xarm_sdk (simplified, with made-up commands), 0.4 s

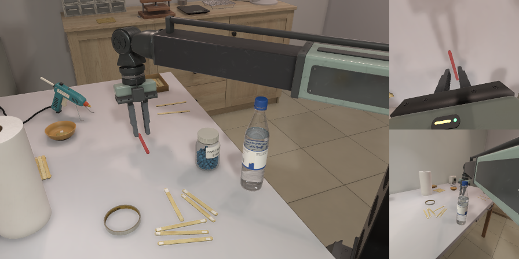R 146 -797 41, 12 16 -98, -80 60 0, 22. Camera 749 -249 548, -72 -44 -53, -52 85 0
arm.set_servo_cartesian([145.9, -796.8, 40.6, 179.8, 11.7, -127.2])
arm.set_gripper_position(172)

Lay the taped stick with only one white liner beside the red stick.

arm.set_servo_cartesian([145.8, -796.8, 57.2, 179.7, 11.6, -127.2])
